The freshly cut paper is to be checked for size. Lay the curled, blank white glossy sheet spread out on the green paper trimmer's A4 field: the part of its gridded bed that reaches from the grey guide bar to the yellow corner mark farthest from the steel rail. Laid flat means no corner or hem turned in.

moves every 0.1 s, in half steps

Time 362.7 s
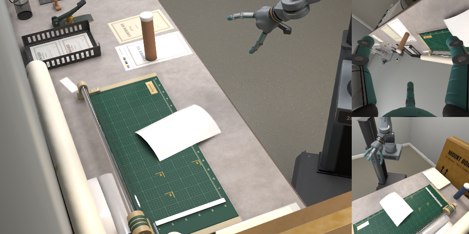C542 R553769665447568551432503426142t500418647i571541647m429541647e646677629

hold
R493504496498498499500
R485510493498498496500
R465524483495492490500
R440540472489486485500
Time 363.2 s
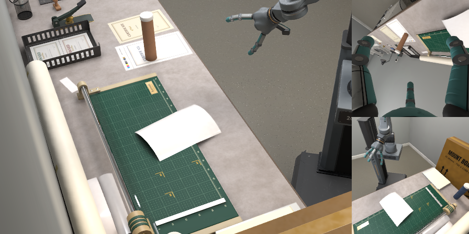C542 R551770665448569550433503426142t500418647i571541647m429541647e644677629

R419556463486480480500
R403566457482476477500
R397572452481474479500
R394576449481474482500
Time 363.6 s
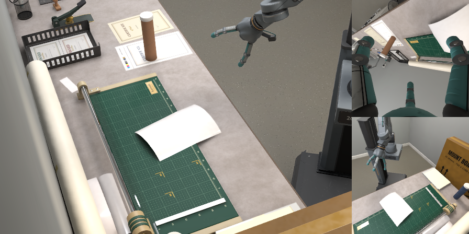C542 R537781658452579537443504418142t500418647i571541647m429541647e628681630

R394578449482474485500
R394578449482474487500
R395580448482472487500
R396580449482472490500
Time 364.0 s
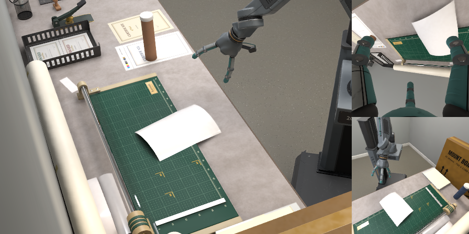C542 R520794649455586523455500411142t500418647i571541647m429541647e609690631

R399582449482472493500
R401584450483472496500
R402586449481470497500
R404590450481470497500
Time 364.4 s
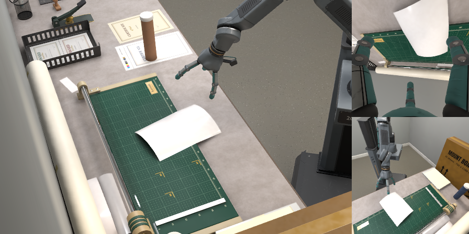C542 R503808640457590507469493405142t500418647i571541647m429541647e593703632

R408592451480470499500
R411596454480468502500
R415600455482470503500
R421604457483472504500
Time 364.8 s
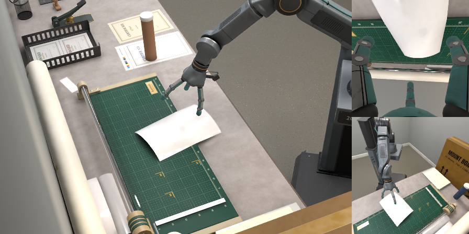C542 R489823632458590491485483402142t500418647i571541647m429541647e579720634

R432604463486478504500
R445598469
R461580478
R476558485
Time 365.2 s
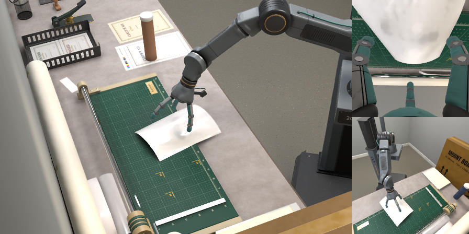C542 R479839627458589482495478403142t500418647i571541647m429541647e569738634

R488534492499498502500
R495516496
hold
hold
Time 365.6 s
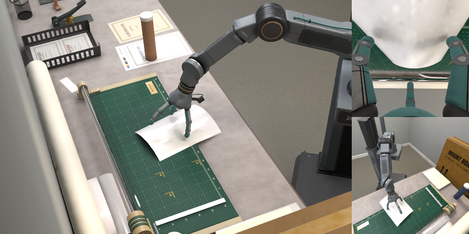C542 R477844626458589481496477403142t500418647i571541647m429541647e567743634

hold
hold
hold
R503496500
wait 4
R503502500
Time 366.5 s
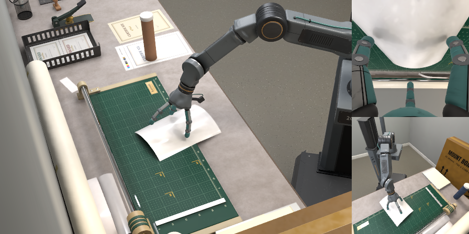C542 R477844626458589481496477403142t500418647i571541647m429541647e568742634

R501508498
R501512498
R501514498
R501512498
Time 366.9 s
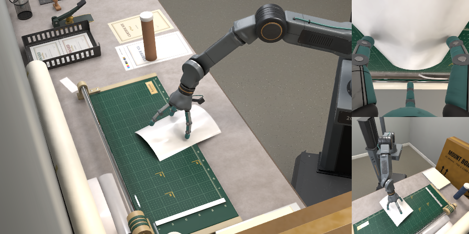C542 R477845626458589481496477403142t500418647i571541647m429541647e567744634

R503512500
R501512498
R503514500
R501514498
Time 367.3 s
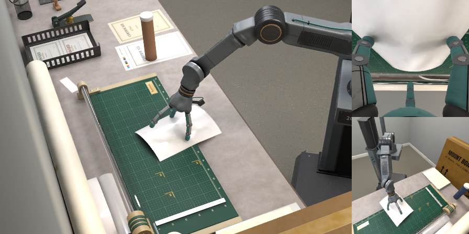C542 R477848626458589481496477403142t500418647i571541647m429541647e567745634

R501514498
R501514498
R501512498
R501498498
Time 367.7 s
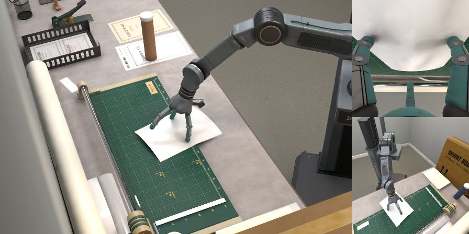C542 R477850626458589481496477403142t500418647i571542647m429541647e566747634

hold
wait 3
Ri500499500
hold
R499498492
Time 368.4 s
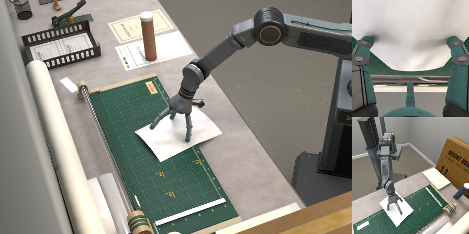C542 R477850625458589481496477403142t500418647i571541646m429541647e566746634

R497500482
R489500457
R481500429499500502500
R475498400
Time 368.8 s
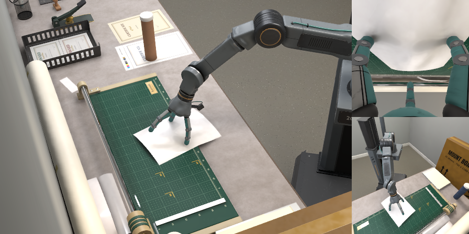C542 R476850622458589481496477403142t500418646i571541646m429541647e566748631

R473498380499500504500
R473498367
R474498363498500506500
R478498361
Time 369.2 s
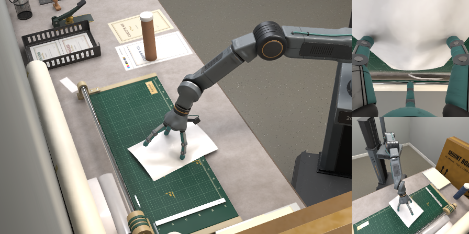C542 R471850601457588480496476403142t500418646i571541646m429541647e565752619

R483498362498500506500
R487498361498502506500
R494498361496502507500
R498498370496510507500
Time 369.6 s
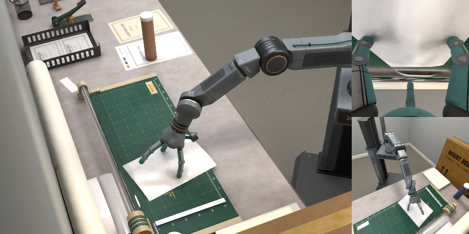C542 R469849581455587480496475403142t500417646i571541646m429541647e566759607

R503498382498520506500
R506498400498526506500
R510498417498528506500
R511498431498524506500t500501501i501500501
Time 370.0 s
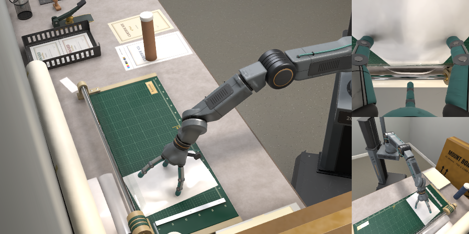C542 R469849563451585483487474404142t500417646i571541647m429541647e568763595

R513498441499518504500t500502501
R512500455500512503500
R510500467
Rt500501500
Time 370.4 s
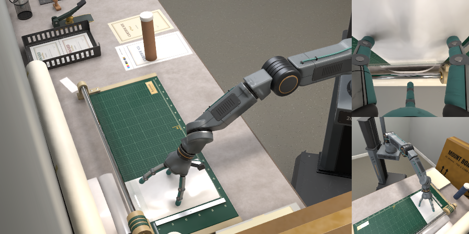C542 R471849554448584488479473406142t500418647i571541647m429541647e570765589

Ri500499499
hold
hold
Ri501500499
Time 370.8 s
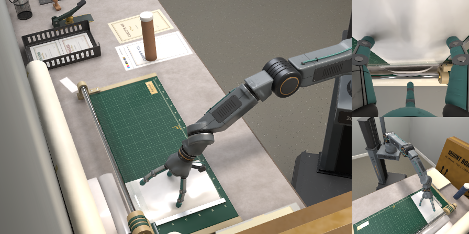C542 R472849552447584488478473406142t500419647i571541647m429541647e571765588

hold
R500496503t500500499
R502488501
R503472503t500499500
R505444504
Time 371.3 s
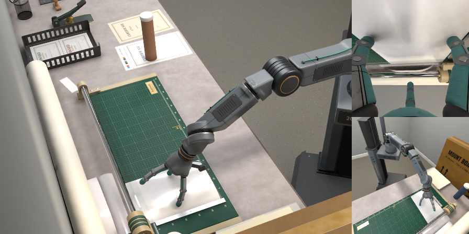C542 R472848552447584488478473406142t500418646i571541646m429541647e571764588

R513422506
R527402512
R546398520
R566404527
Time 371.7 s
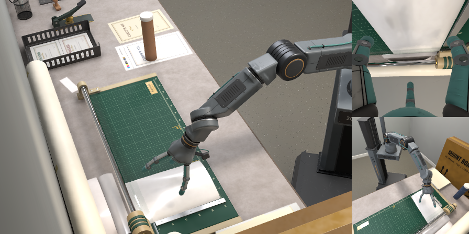C542 R476833554447584488478473406142t500418647i571541646m429541647e573748590

R582418533
R592434536
R591450535
R575464529
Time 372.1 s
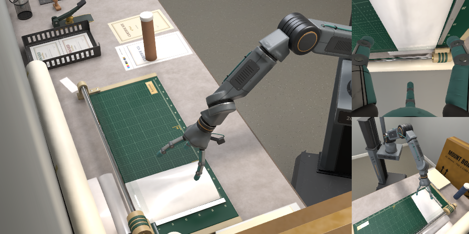C542 R490822560447584488478473406142t500418647i571541646m429541647e581727593

R554478520
R532488511
hold
hold
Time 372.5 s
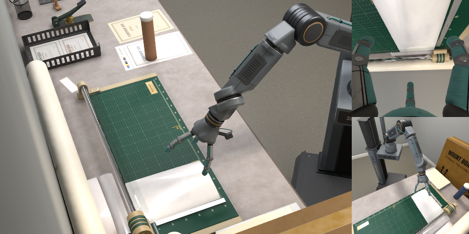C542 R495820562447584488478473406142t500418647i571541646m429541647e585720594

hold
hold
hold
hold
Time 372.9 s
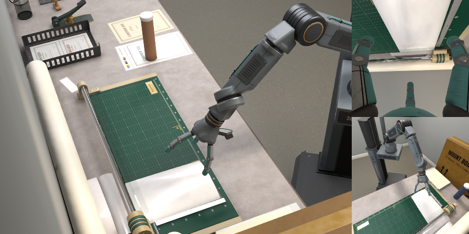C542 R495820562447584488478473406142t500418647i571541646m429541647e585720594

hold
hold
hold
hold
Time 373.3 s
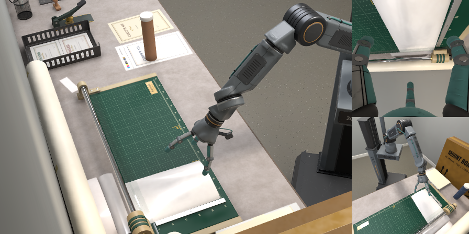C542 R495820562447584488478473406142t500418647i571541646m429541647e585720594

done
